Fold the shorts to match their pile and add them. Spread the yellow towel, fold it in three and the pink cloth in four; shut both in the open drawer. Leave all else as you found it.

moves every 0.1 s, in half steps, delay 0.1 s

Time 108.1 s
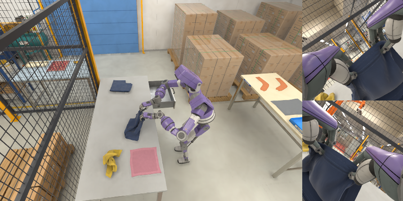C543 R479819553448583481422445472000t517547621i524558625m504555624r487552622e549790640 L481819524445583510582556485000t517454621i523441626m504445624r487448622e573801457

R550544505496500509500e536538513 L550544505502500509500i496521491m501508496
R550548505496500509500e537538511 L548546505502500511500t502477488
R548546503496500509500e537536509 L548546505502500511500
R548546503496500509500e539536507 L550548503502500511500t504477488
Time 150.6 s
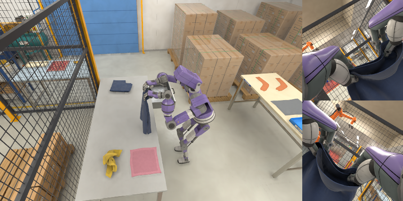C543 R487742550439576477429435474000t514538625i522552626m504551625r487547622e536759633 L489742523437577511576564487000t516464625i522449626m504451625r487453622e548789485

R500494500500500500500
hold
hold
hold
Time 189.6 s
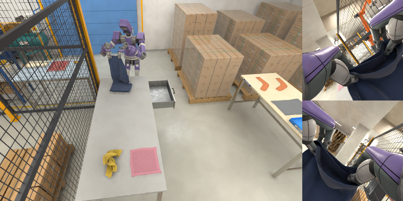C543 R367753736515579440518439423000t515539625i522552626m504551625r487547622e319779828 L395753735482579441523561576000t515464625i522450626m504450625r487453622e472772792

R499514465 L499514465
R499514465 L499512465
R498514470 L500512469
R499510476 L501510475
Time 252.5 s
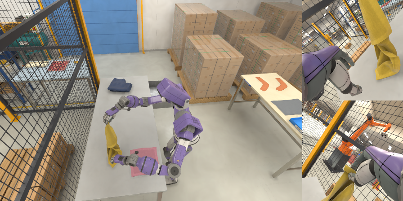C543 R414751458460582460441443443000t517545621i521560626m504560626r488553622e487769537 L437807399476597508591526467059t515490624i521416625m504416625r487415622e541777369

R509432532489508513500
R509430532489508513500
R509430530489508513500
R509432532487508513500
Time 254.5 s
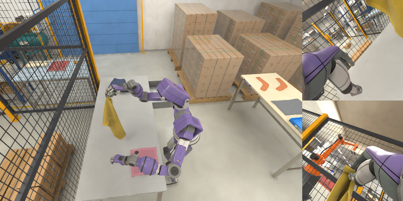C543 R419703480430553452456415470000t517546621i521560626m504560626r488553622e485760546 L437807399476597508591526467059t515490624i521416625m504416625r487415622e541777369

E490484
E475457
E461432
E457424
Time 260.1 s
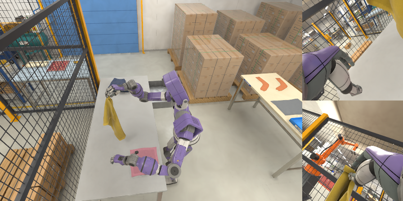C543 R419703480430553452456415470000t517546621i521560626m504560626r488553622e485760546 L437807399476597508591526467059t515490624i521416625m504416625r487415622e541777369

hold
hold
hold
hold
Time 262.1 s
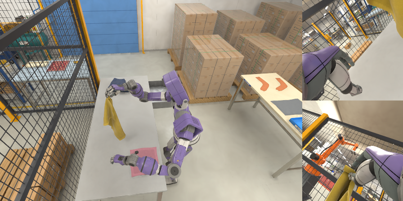C543 R419703480430553452456415470000t517546621i521560626m504560626r488553622e485760546 L437807399476597508591526467059t515490624i521416625m504416625r487415622e541777369

hold
hold
hold
hold
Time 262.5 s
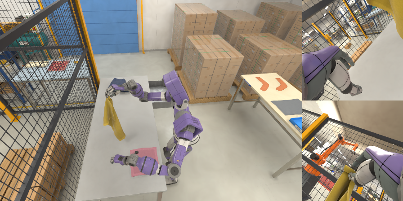C543 R419703480430553452456415470000t517546621i521560626m504560626r488553622e485760546 L437807399476597508591526467059t515490624i521416625m504416625r487415622e541777369

hold
hold
hold
L502492502504500498500
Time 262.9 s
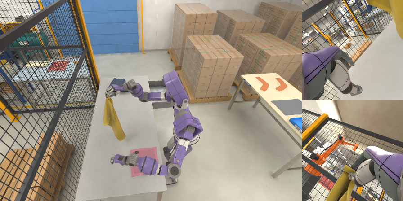C543 R419703480430553452456415470000t517546621i521560626m504560626r488553622e485760546 L437807399476597508591526467059t515490624i521416625m504416625r487415622e541777369

L505482507510502497500i500501500m500501500r500501500
L509472511517502494500
L510466515519502492500t500499500r500502500
L510458521523504490500t500495500i500502500m500501500
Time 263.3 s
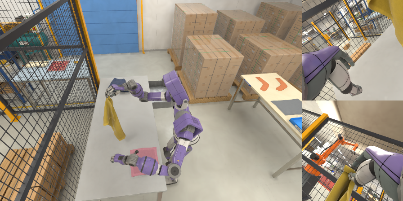C543 R419703480430553452456415470000t517546621i521560626m504560626r488553622e485760546 L438804401478596515591526468059t515490624i521417625m504417625r487416622e541776369

L509454525527504489500t500498500m500502500r500502500
L507452529530504487500t500496500i500503500
L504454533530504487500t501491499i500506499m500504499r500502500
L504454537530504487500t500498500i500501500m500501500
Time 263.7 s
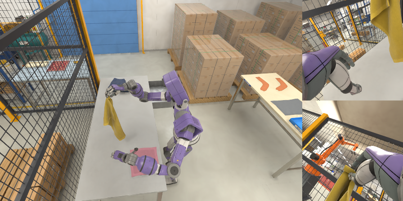C543 R419703480430553452456415470000t517546621i521560626m504560626r488553622e485760546 L440794407487593534593524471054t515487624i521419625m504418626r487418622e539774369

L502456538530504487500i499500500r500502500
L498456540529504489500t500504500i500498500m500500501
L496458540529504489500t500501500i500501500m500502500
L495458544530504487500i500501500r500501500
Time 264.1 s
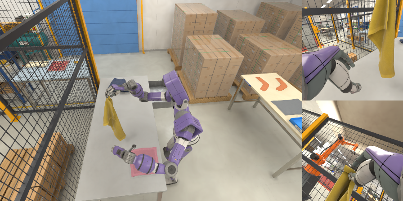C543 R419703480430553452456415470000t517546621i521560626m504560626r488553622e485760546 L441784416496584554594522473050t515485624i521421625m504420626r487420622e534774372

L493460549530504487500i500500501r500501500
L490460553530502487500i500501500
L490462557530502487500i500501500r500502500
L490466557527502489500t500495500i500503500m500502500
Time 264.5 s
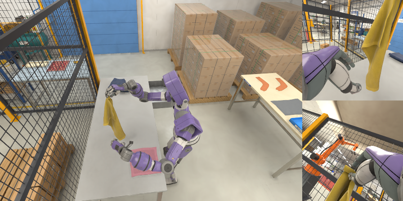C543 R419703480430553452456415470000t517546621i521560626m504560626r488553622e485760546 L440774427505570571595518475049t515485624i521421626m504422625r487421622e527775376

L490468557525502491500t500499500i500501500m500501500
L490470555523504490500
L489476547521502492500
L490482537517500494500
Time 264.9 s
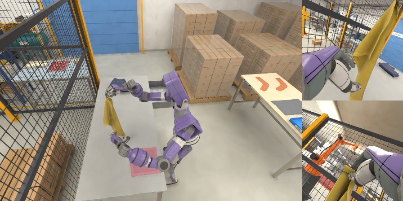C543 R419703480430553452456415470000t517546621i521560626m504560626r488553622e485760546 L438766440512554583596515476045t515483624i521423625m504423625r487422622e521776382

L493490525511500495500
L498494514
hold
hold
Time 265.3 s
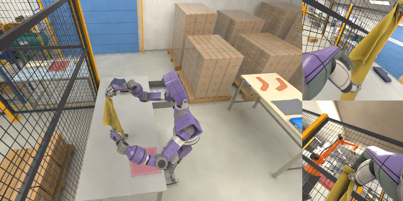C543 R419703480430553452456415470000t517546621i521560626m504560626r488553622e485760546 L436763446514546587596514477046t515484624i521423625m504423625r487422622e519777386

hold
hold
hold
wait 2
L500498500502496498500
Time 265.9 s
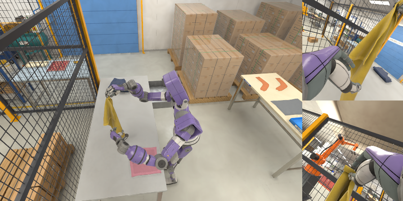C543 R419703480430553452456415470000t517546621i521560626m504560626r488553622e485760546 L436763446514547587596514477046t515484624i521423625m504423625r487422622e519777386

L500494500502492498500t500498500i500502500m500502500r500502500
L502490502502484498500t500496500i500503500e516496482
L504488504502478496500t500498500i500502500m500502500r500503500
L504486504503474494500t500496500i500503500m500502500
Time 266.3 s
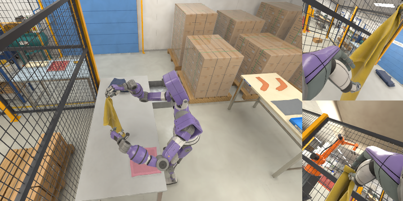C543 R419703480430553452456415470000t517546621i521560626m504560626r488553622e485760546 L436762447507545589598512486041t515481624i521425625m504424625r487424622e521777384

L501486506503472494500t501488498i500507499m500504499r500503500
L501486508505470494500t499500500i500501500m500501500
L501488510505470494500t500493499i500504499m500503499r500503500
L501488512505470494500t499503501i500500501m500501501
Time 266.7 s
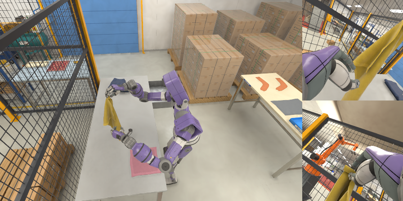C543 R419703480430553452456415470000t517546621i521560626m504560626r488553622e485760546 L436759448490543590599508507033t515476624i521429625m504427625r487427622e525776379

L500488514504470496500t500498500i500502500m500501500r500503500
L500490516504470496500t501489498i500507499m500503500
L498492516504470496500t500499500i500502500m500504500r500502500
L498492518504468496500t500498500i500502500m500502500
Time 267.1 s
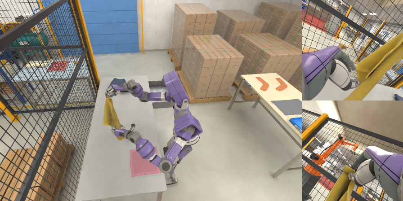C543 R419703480430553452456415470000t517546621i521560626m504560626r488553622e485760546 L435756451471541587595505530023t516469623i521434625m504430625r487430622e526777379

L498494520504470496500t499505501i500498501m500501500r500502500
L496494522504470498500m500501500
L494496521504470498500m500502500
L493496523504468498500
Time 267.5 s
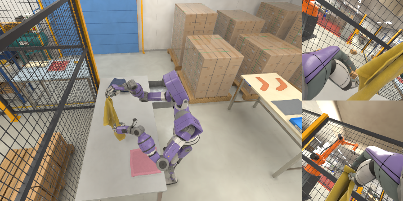C543 R419703480430553452456415470000t517546621i521560626m504560626r488553622e485760546 L434755455453539579586502551026t515473624i521433626m504432625r487432622e522782386

L493498525504468500500
L491502529504470502500
L486506533502470502500e467510559
L480508534502472502500
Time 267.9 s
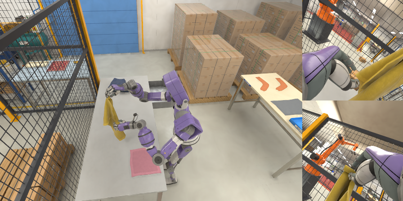C543 R419703480430553452456415470000t517546621i521560626m504560626r488553622e485760546 L432755460436536567572500569026t515473624i521433626m504433625r487432622e516786398

L478510532502476502500
L481508526502482502500
L488508519502488502500
L493504507500494502500
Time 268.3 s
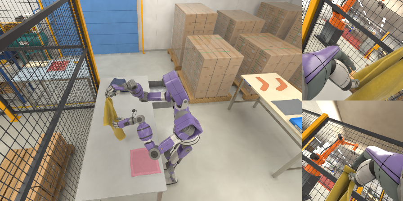C543 R419703481430553452456415470000t517546621i521560626m504560626r488553622e485760546 L427757466425534556560500580026t515473624i521433626m504433625r487432622e511788410

L498502502
L500500500
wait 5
L500502502
L497502506
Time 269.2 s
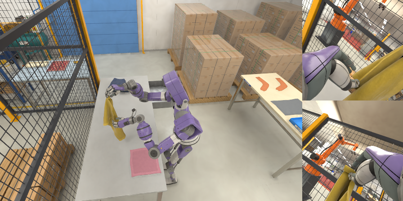C543 R419703480430553452456415470000t517546621i521560626m504560626r488553622e485760546 L426757467424534555559501581026t515473624i521433626m504433625r487432622e510788412

L495504511
L493504513
L490504515
L488506515
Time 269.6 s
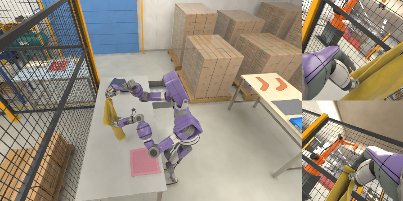C543 R419703480430553452456415470000t517546621i521560626m504560626r488553622e485760546 L425758469424534555559500581026t515473624i521433626m504433625r487432622e510788413

L485508512
L483508510
L483506508
L481506506e494492503
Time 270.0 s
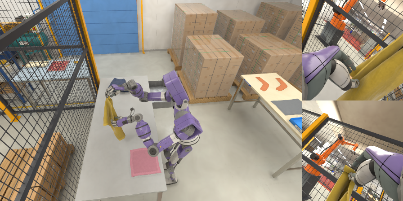C543 R419703480430553452456415470000t517546621i521560626m504560626r488553622e485760546 L422759472424534555559500581026t515473624i521433626m504433625r487432622e509788416

L481506504
L484504500
L488502501
L492500501
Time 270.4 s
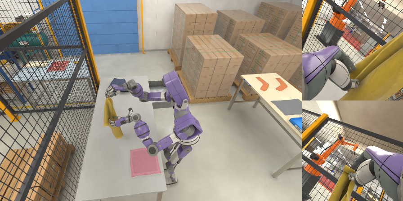C543 R419703480430553452456415470000t517546621i521560626m504560626r488553622e485760546 L418761473424534555559501581026t515473624i521433626m504433625r487432622e508787417

hold
hold
hold
hold
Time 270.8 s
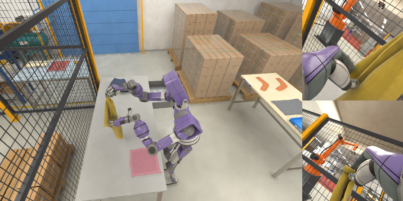C543 R419703480430553452456415470000t517546621i521560626m504560626r488553622e485760546 L417761473424534555559501581026t515473624i521433626m504433625r487432622e507786418

hold
hold
hold
hold
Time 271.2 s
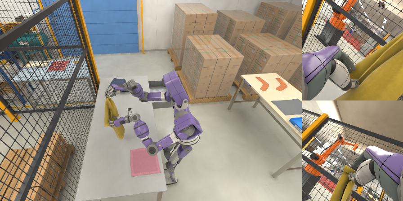C543 R419703480430553452456415470000t517546621i521560626m504560626r488553622e485760546 L417761473424534555559501581026t515473624i521433626m504433625r487432622e507786418

hold
hold
hold
hold
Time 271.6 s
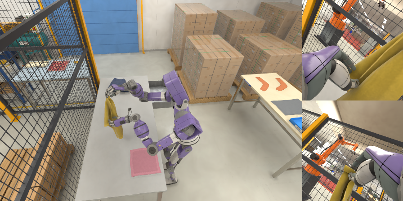C543 R419703480430553452456415470000t517546621i521560626m504560626r488553622e485760546 L417761473424534555559501581026t515473624i521433626m504433625r487432622e507786417

hold
hold
hold
hold
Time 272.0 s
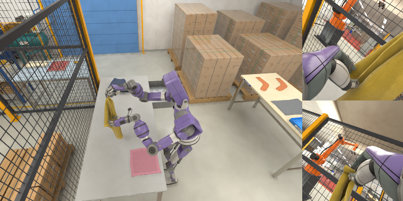C543 R419703480430553452456415470000t517546621i521560626m504560626r488553622e485760546 L417761473424534555559501581026t515473624i521433626m504433625r487432622e507786417

hold
hold
hold
hold
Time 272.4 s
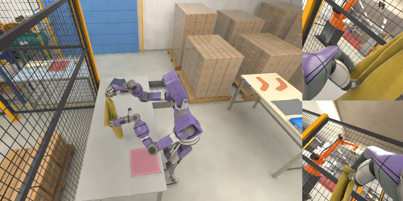C543 R419703480430553452456415470000t517546621i521560626m504560626r488553622e485760546 L417761473424534555559501581026t515473624i521433626m504433625r487432622e507786417

hold
hold
hold
hold
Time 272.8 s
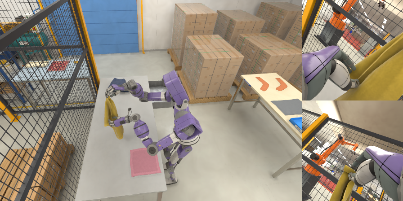C543 R419703480430553452456415470000t517546621i521560626m504560626r488553622e485760546 L417761473424534555559501581026t515473624i521433626m504433625r487432622e507786417

hold
hold
hold
hold
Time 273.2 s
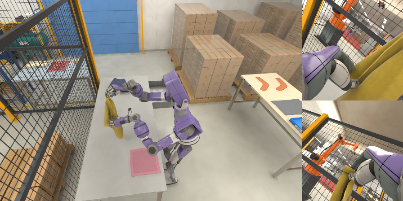C543 R419703480430553452456415470000t517546621i521560626m504560626r488553622e485760546 L417761473424534555559501581026t515473624i521433626m504433625r487432622e507786417

hold
hold
hold
hold
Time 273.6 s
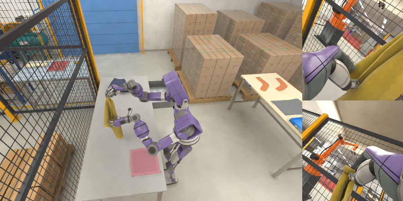C543 R419703480430553452456415470000t517546621i521560626m504560626r488553622e485760546 L417761473424534555559501581026t515473624i521433626m504433625r487432622e507786417

hold
hold
hold
hold
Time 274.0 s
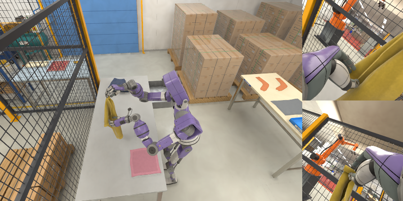C543 R419703480430553452456415470000t517546621i521560626m504560626r488553622e485760546 L417761473424534555559501581026t515473624i521433626m504433625r487432622e507786417

hold
hold
hold
hold
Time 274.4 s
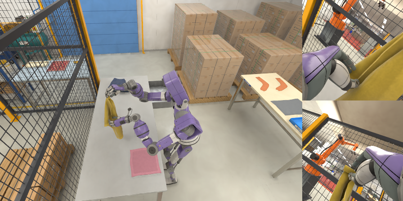C543 R419703480430553452456415470000t517546621i521560626m504560626r488553622e485760546 L417761473424534555559501581026t515473624i521433626m504433625r487432622e507786417

hold
hold
hold
hold
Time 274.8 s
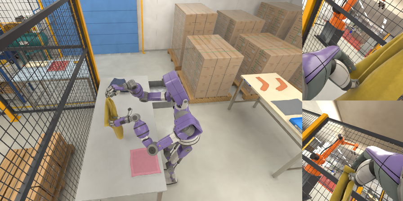C543 R419703480430553452456415470000t517546621i521560626m504560626r488553622e485760546 L417761473424534555559501581026t515473624i521433626m504433625r487432622e507786417

hold
hold
hold
hold
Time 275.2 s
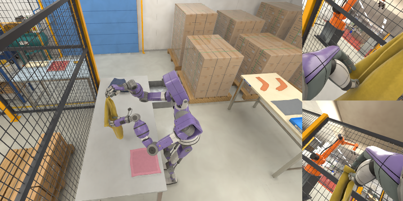C543 R419703480430553452456415470000t517546621i521560626m504560626r488553622e485760546 L417761473424534555559501581026t515473624i521433626m504433625r487432622e507786417

hold
hold
hold
hold
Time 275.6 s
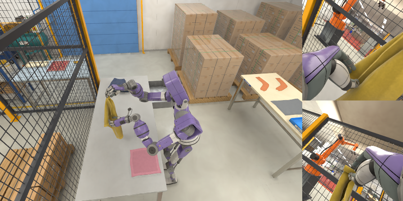C543 R419703480430553452456415470000t517546621i521560626m504560626r488553622e485760546 L417761473424534555559501581026t515473624i521433626m504433625r487432622e507786417

hold
hold
hold
L500496500
L500490500
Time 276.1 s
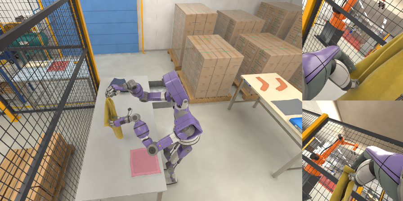C543 R419703480430553452456415470000t517546621i521560626m504560626r488553622e485760546 L417761473424534555559501581026t515473624i521433626m504433625r487432622e507786417

L498484500
L498480502
L500478502
L500476500
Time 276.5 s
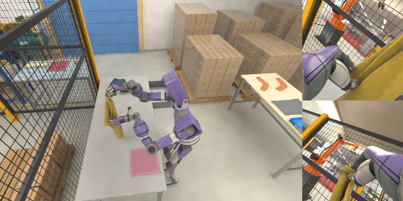C543 R419703480430553452456415470000t517546621i521560626m504560626r488553622e485760546 L417757473424534555559500581026t515473624i521433626m504433625r487432622e506785418

L498476500
L498478502
L500482502e492486499
L500486500
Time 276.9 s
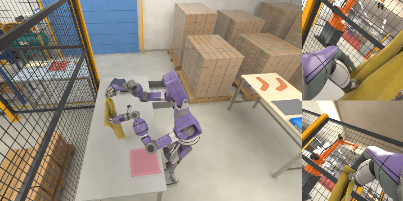C543 R419703480430553452456415470000t517546621i521560626m504560626r488553622e485760546 L417752473424534555559500581026t515473624i521433626m504433625r487432622e504782419

hold
L500498500
hold
hold
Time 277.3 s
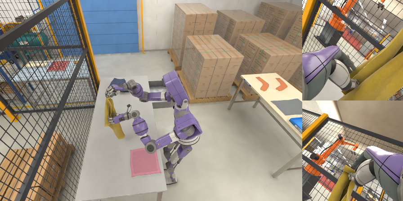C543 R419703480430553452456415470000t517546621i521560626m504560626r488553622e485760546 L417751473424534555559500581026t515473624i521433626m504433625r487432622e504781419

hold
hold
hold
hold
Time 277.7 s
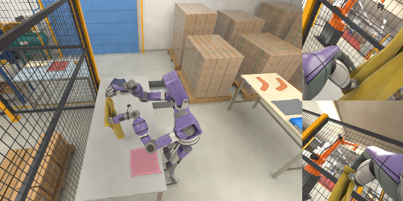C543 R419703480430553452456415470000t517546621i521560626m504560626r488553622e485760546 L417751473424534555559501581026t515473624i521433626m504433625r487432622e503781419

hold
hold
hold
hold
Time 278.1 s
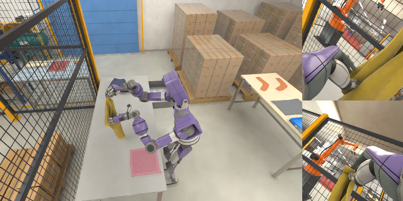C543 R419703480430553452456415470000t517546621i521560626m504560626r488553622e485760546 L417751473424534555559501581026t515473624i521433626m504433625r487432622e504781419

hold
hold
hold
hold
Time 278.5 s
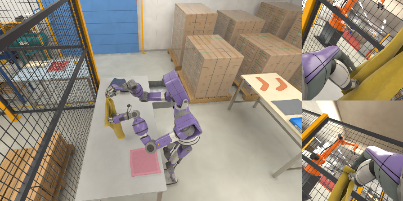C543 R419703480430553452456415470000t517546621i521560626m504560626r488553622e485760546 L417751473424534555559501581026t515473624i521433626m504433625r487432622e504781419

hold
hold
hold
hold
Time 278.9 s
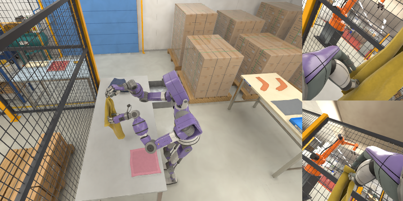C543 R419703480430553452456415470000t517546621i521560626m504560626r488553622e485760546 L417751473424534555559501581026t515473624i521433626m504433625r487432622e504781419

hold
hold
hold
hold
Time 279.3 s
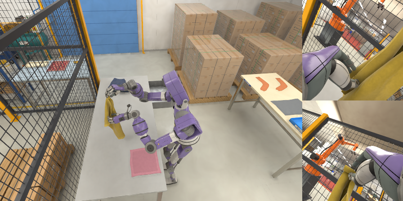C543 R419703480430553452456415470000t517546621i521560626m504560626r488553622e485760546 L417751473424534555559501581026t515473624i521433626m504433625r487432622e504781419

hold
L500504500
L500510500
L500512500
L500512500
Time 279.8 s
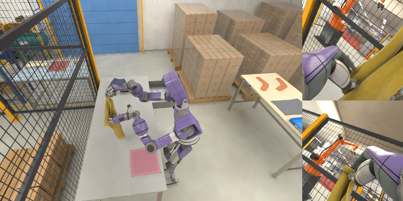C543 R419703480430553452456415470000t517546621i521560626m504560626r488553622e485760546 L417752473424534555559501581026t515473624i521433626m504433625r487432622e504781419

L500512500
L500512500t500501500i500501500r500501500
L500512500t500496499i500503499r500506500
L500512500t501492498i500506498m500502499
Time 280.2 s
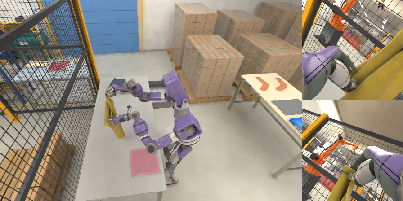C543 R419703480430553452456415470000t517546621i521560626m504560626r488553622e485760546 L417755473424534555559500581026t515474624i521433626m504433625r487433622e505783419

L502512500t501488497i500507498m500503499
L502512500t501489497i500506498m500504499
L500512500t501492498i500504499r500501500
L500510500t500499500i500501500r500502500
